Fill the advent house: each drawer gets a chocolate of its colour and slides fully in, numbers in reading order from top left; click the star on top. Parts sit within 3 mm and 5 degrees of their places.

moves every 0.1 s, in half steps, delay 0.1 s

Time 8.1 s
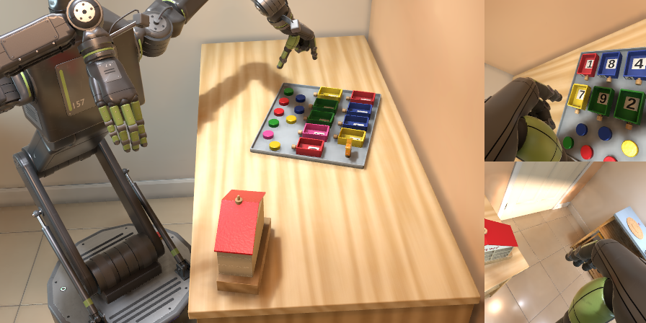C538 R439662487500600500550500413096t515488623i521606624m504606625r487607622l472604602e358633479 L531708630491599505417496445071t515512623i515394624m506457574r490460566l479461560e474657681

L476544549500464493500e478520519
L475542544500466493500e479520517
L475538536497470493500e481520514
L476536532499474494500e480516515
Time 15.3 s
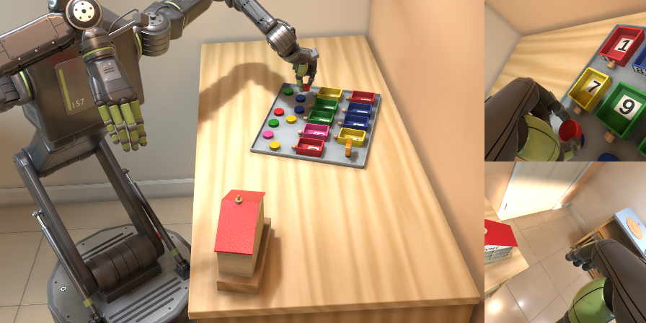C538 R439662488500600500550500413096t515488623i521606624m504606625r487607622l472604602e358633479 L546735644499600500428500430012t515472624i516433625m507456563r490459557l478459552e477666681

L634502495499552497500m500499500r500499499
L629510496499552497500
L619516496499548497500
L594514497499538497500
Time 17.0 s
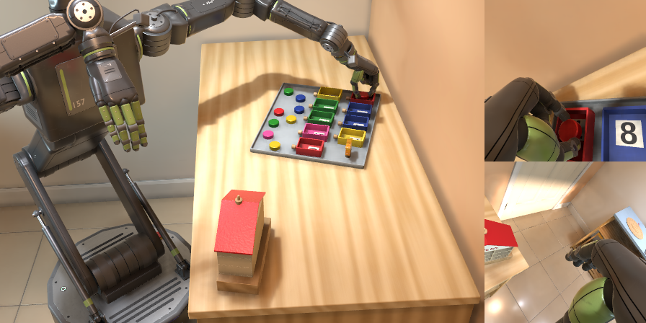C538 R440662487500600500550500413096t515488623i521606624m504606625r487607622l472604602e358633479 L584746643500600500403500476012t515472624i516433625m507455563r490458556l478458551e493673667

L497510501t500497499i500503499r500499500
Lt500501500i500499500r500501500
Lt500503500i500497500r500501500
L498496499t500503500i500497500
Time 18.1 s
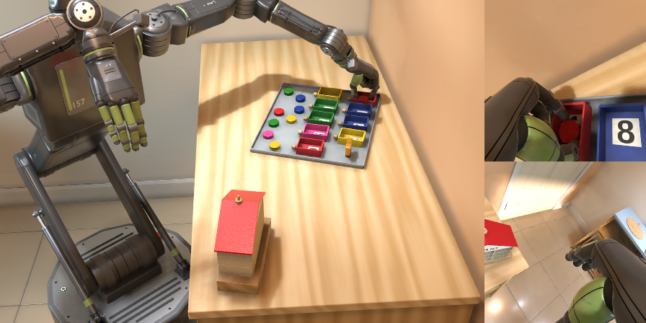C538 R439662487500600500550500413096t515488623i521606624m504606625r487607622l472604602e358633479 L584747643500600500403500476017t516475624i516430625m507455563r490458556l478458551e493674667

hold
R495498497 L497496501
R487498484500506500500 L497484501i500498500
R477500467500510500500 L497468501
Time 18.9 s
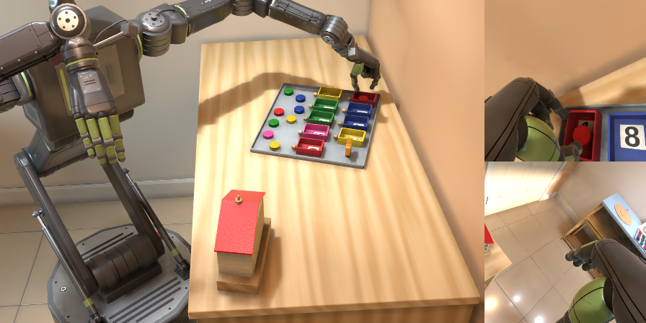C538 R430662475500600500537500407096t515488623i521606624m504606625r487607622l472604602e350636477 L584736643500600500403500476019t515477624i515429625m507457569r490460561l479461555e491672669

R484498481 L499482502m500500505r500500502l500500502
R495498494 L500494500r500500502l501500502
Lr500500502
Lr500500502l500500502
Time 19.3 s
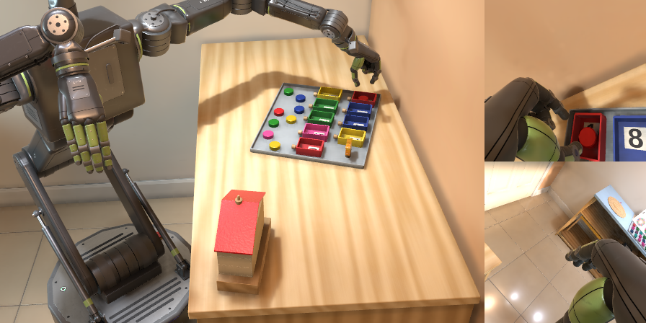C538 R428662472500600500534500406096t515488623i521606624m504606625r487607622l472604602e348637476 L584734643500600500403500476019t515477624i515429625m507457574r490459564l479461558e491672669

Lr500500502l500500502
hold
R496498499 L497496501
R494498498 L497496501
hold
R497498501
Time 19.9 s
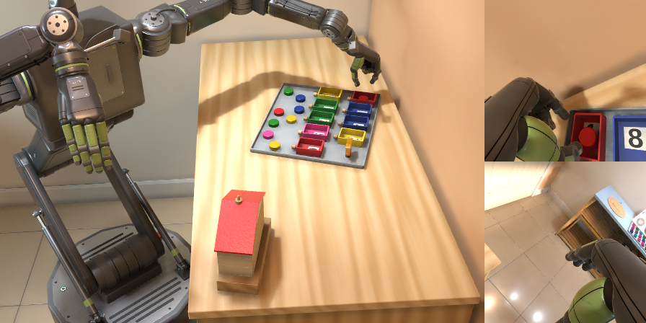C538 R428662472500600500534500406096t515488623i521606624m504606625r487607622l472604602e348637476 L584734643500600500403500476019t515477624i515429625m507457574r490459566l479461559e491672670

hold
hold
B499502500
B496507500
B495511501
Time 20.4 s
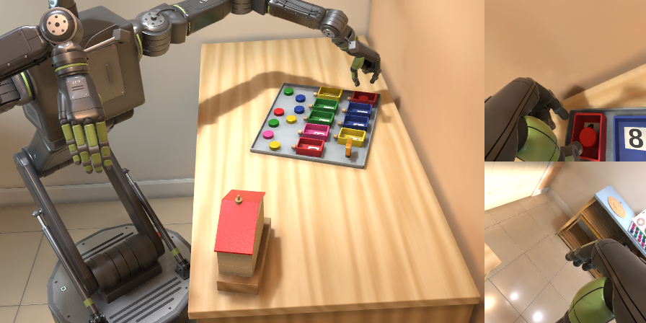C538 R428662473500600501534501406096t515488623i521606624m504606625r487607622l472604602e348637478 L584733644500600500403500476019t515477624i515429625m507457574r490459566l479461559e492672671

B496508501
hold
hold
hold
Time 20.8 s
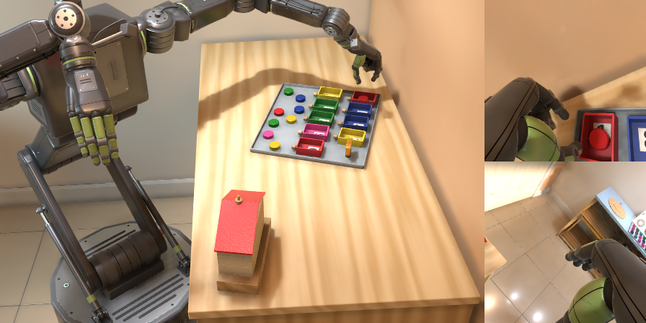C538 R430662476500600500534500406096t515488623i521606624m504606625r487607622l472604602e349637480 L585734647500600500403500475019t515477624i515429625m507457574r490459566l479461559e492672673

hold
hold
hold
hold
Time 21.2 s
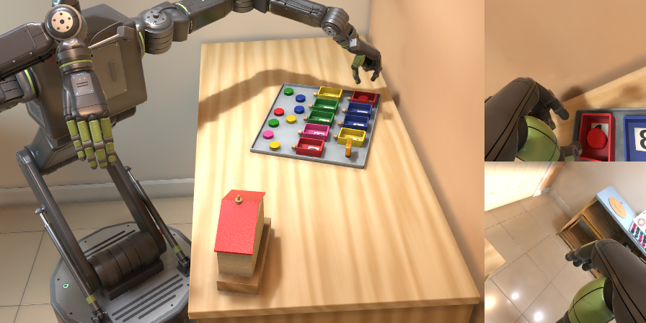C538 R430662476500600500534500406096t515488623i521606624m504606625r487607622l472604602e350637480 L585734647500600500403500475019t515477624i515429625m507457574r490459566l479461559e492672673

hold
hold
L496498499502510497500t500505500i500495500
L494500498507522493500t500512500i500489500
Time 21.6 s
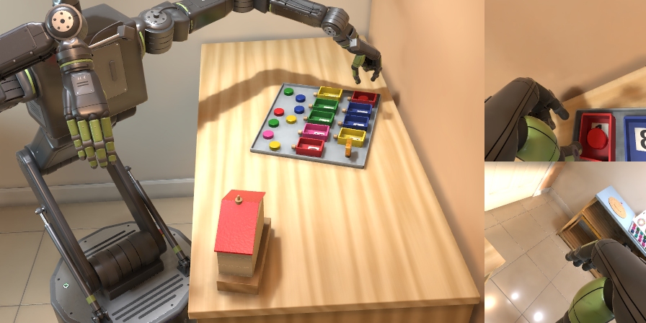C538 R429662475500600500534500406096t515488623i521606624m504606625r487607622l472604602e349637480 L585734647501600501402501478021t515478624i515427625m507457574r490459566l479461559e492671674

L491502499510534490500
L489502498512546486500
L487502498514554483500
L485502497517556482500
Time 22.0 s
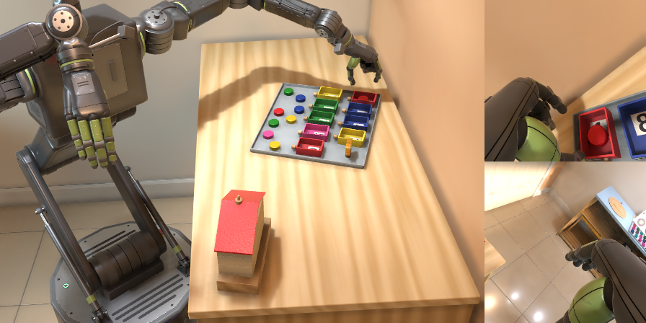C538 R429662476500600500534500406096t515488623i521606624m504606625r487607622l472604602e349637480 L584735647512599508401511511036t515489624i515418625m507457574r490459566l479461559e487669678

L485504497517556482500
L485506497514556483500
L487504498513550485500
L488502499512544486500e488506511
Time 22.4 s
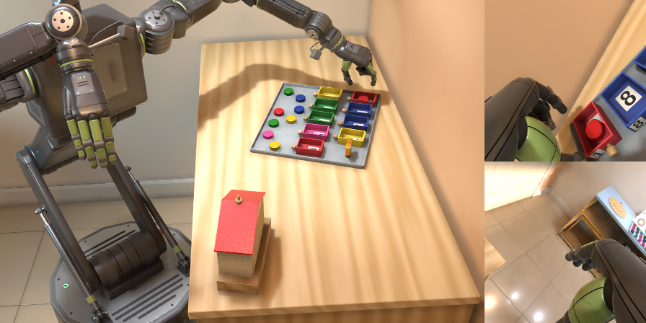C538 R429662476500600500534500406096t515488623i521606624m504606625r487607622l472604602e349637480 L581736646528595511416519550036t515489624i515418625m507457574r490459566l479461559e483666681

L490502500511542488500e485526514
L490502500512542486500e483544518
L488504499513544487500
L487504498513548487500
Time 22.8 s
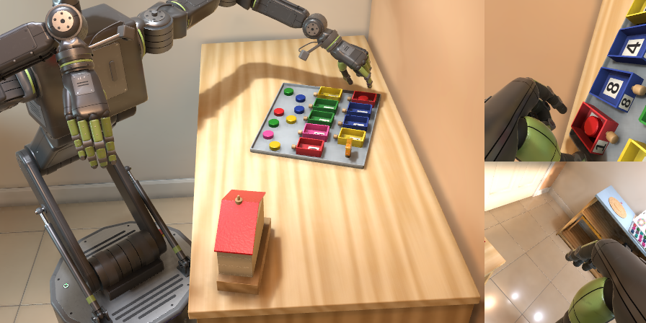C538 R429662476500600500534500406096t515488623i521606624m504606625r487607622l472604602e349637480 L580737647540591509437521575036t515489624i515418625m507457574r490459566l479461559e479674684

L487506498516554484500
L487506498515558481500
L487504498515558481500
L487504501515556481500
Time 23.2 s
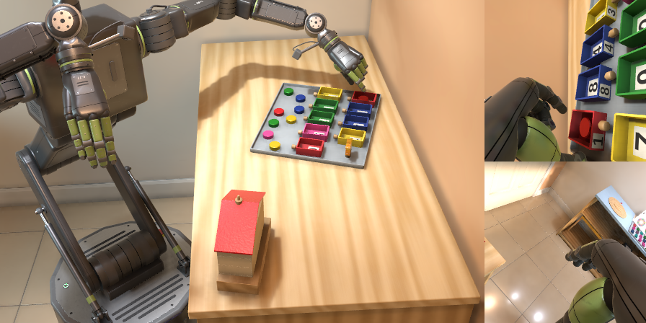C538 R429662476500600500534500406096t515488623i521606624m504606625r487607622l472604602e349637480 L578739646553585499475517595036t515489624i515418625m507457574r490459566l479461559e478685685

L487504501517558482500
L488504499517556482500
L490504500516552484500
L492504502512542486500
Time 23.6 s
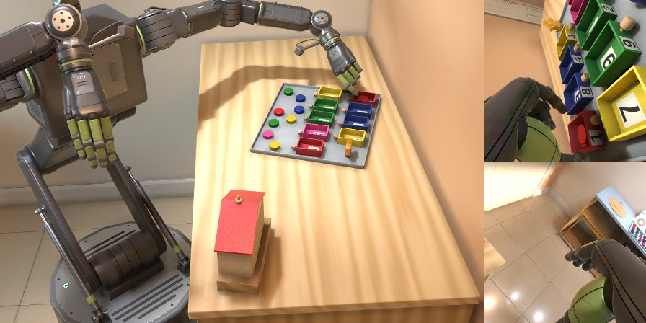C538 R429662476500600500534500406096t515488623i521606624m504606625r487607622l472604602e349637480 L576740646560579485517506598036t515489624i515418625m507457574r490459566l479461559e482688681

L494502501508532491500
L496500499506518495500
L498496499504508498500
hold
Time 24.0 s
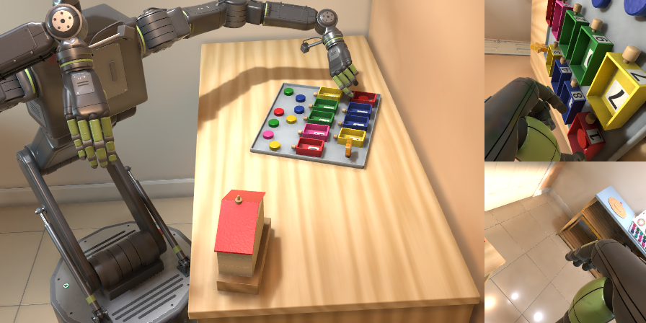C538 R429662476500600500534500406096t515488623i521606624m504606625r487607622l472604602e349637480 L576740646561577479532500595036t515489624i515418625m507457574r490459566l479461559e485687679

hold
L498498499
hold
hold
L498498499
hold
L498498499
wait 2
L498484499
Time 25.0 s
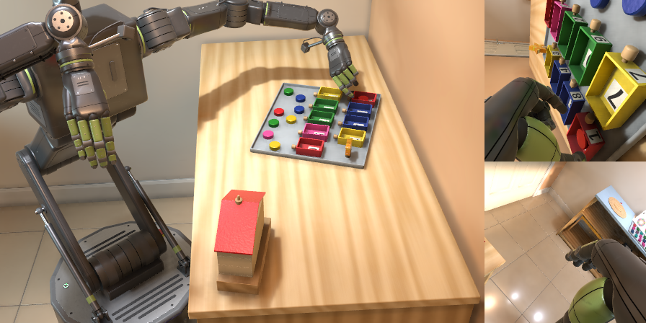C538 R429662476500600500534500406096t515488623i521606624m504606625r487607622l472604602e349637480 L576741646561577479532500595036t515489624i515418625m507457574r490459566l479461559e485687679

L497472501
L497468501
L496472499
L498482499
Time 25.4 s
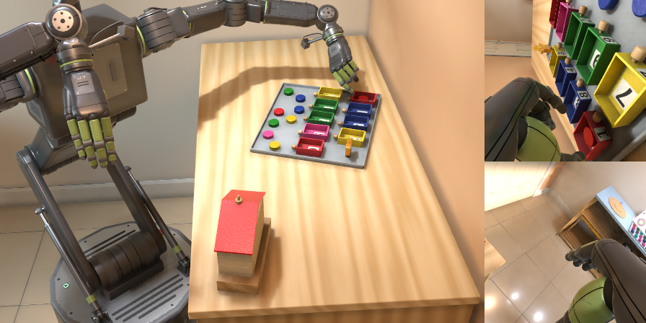C538 R429662476500600500534500406096t515488623i521606624m504606625r487607622l472604602e349637480 L576735646561577479532500595036t515489624i515418625m507457574r490459566l479461559e484686680

L498492499
L498496499
hold
B500500499
B497503492
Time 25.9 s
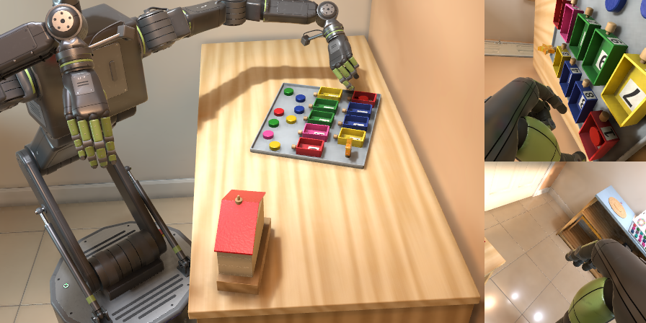C538 R429662476500600500534500406096t515488623i521606624m504606625r487607622l472604602e349637480 L576734646561577479532500595036t515489624i515418625m507457574r490459566l479461559e484686680

B493506481
B492507477
B495504485
hold
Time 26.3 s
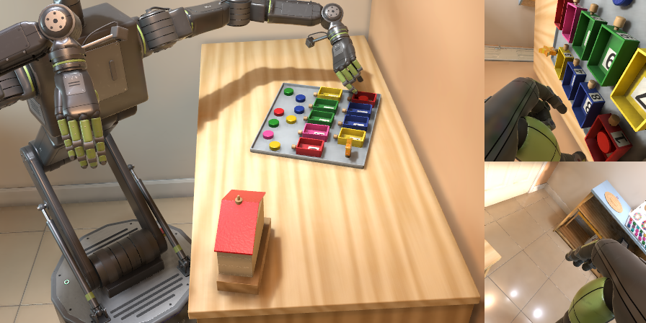C538 R424662477500600500529500404096t515488623i521606624m504606625r487607622l472604602e344637485 L578734640559577476537500593036t515489624i515418625m507457574r490459566l479461559e489686678

hold
hold
hold
hold
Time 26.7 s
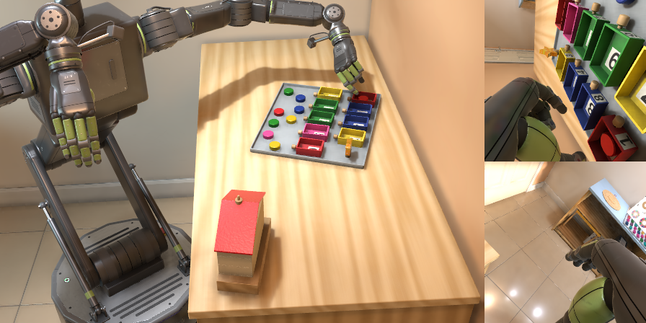C538 R423662476500600500529500404096t515488623i521606624m504606625r487607622l472604602e344637485 L578734639559577476537500593036t515489624i515418625m507457574r490459566l479461559e489686678

hold
hold
hold
hold
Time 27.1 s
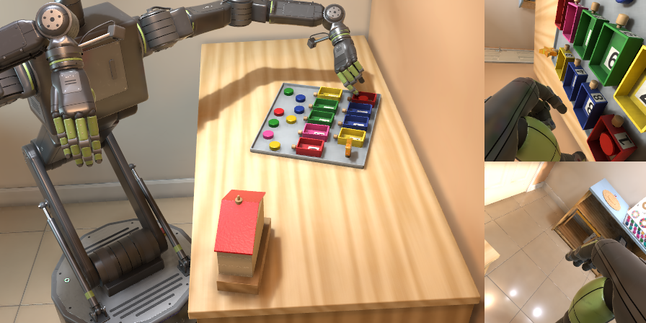C538 R423662477500600500529500404096t515488623i521606624m504606625r487607622l472604602e344637485 L578734639559577476537500593036t515489624i515418625m507457574r490459566l479461559e489686678

L495508514500498500500
L494520527500494500500
L492526533500492500500
L492522529500494500500
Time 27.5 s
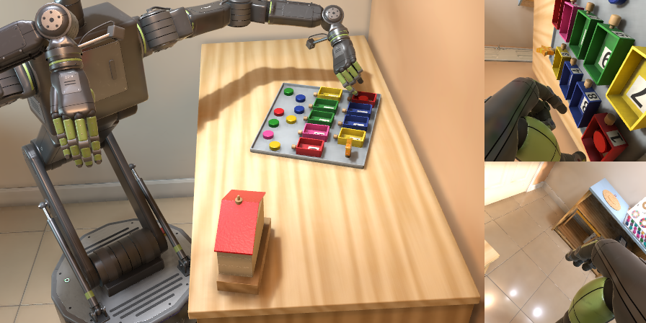C538 R423662477500600500529500404096t515488623i521606624m504606625r487607622l472604602e344637485 L578737643560577478535500594036t515489624i515418625m507457574r490459566l479461559e487688679

L493512517
hold
hold
hold
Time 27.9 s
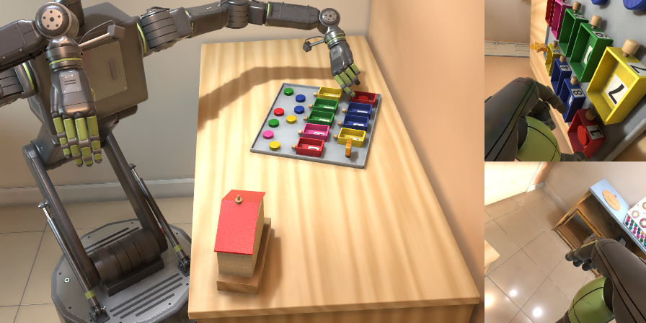C538 R423662477500600500529500404096t515488623i521606624m504606625r487607622l472604602e344637485 L577740646560577479533500594036t515489624i515418625m507457574r490459566l479461559e486688679

hold
L501498503501492498500
L503500507501480498500
L507500512500468500500
L510500514500460500500
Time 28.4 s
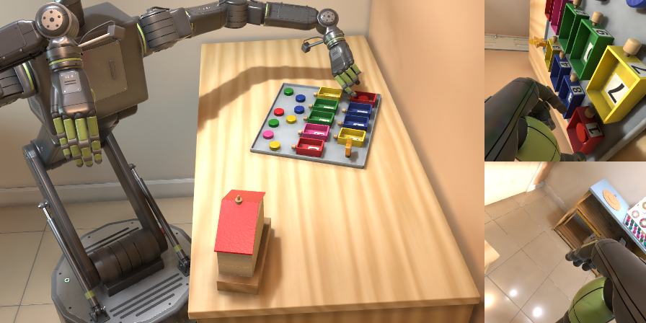C538 R423662477500600500529500404096t515488623i521606624m504606625r487607622l472604602e344637485 L578740648562577485523500597036t515489624i515418625m507457574r490459566l479461559e483689682

L511500515501458498500
L511500515499458497500
L508500513498466499500
L504500508500478500500
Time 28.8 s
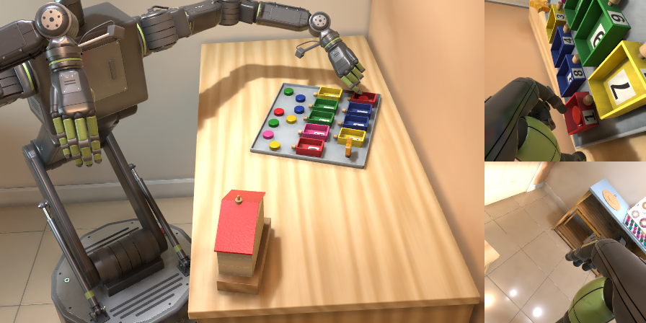C538 R423662477500600500529500404096t515488623i521606624m504606625r487607622l472604602e344637485 L581741652564576505493500600036t515489624i515418625m507457574r490459566l479461559e478687686

hold
L500498500
hold
hold
